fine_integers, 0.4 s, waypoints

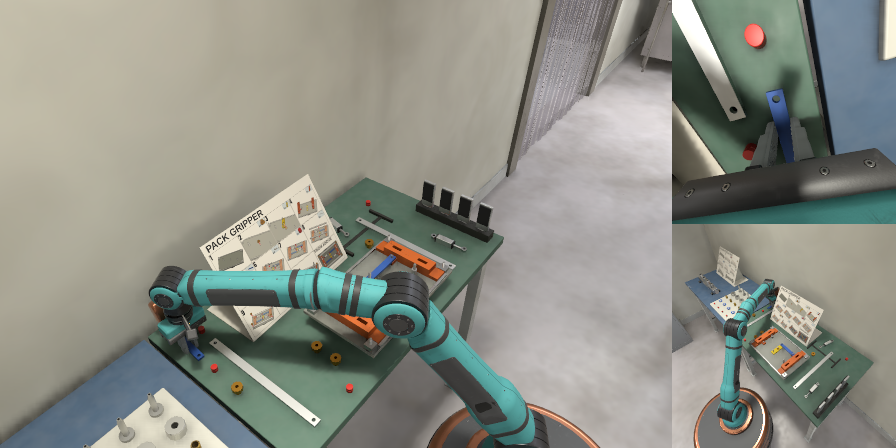R 845 446 13, 0 0 -100, 7 100 0, 19. Base. Camera -21 850 1130, 50 -59 -63, -77 -63 -2
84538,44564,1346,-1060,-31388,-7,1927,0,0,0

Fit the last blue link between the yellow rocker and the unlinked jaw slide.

83184,44521,7586,-1061,-31362,58,827,-22,15,0
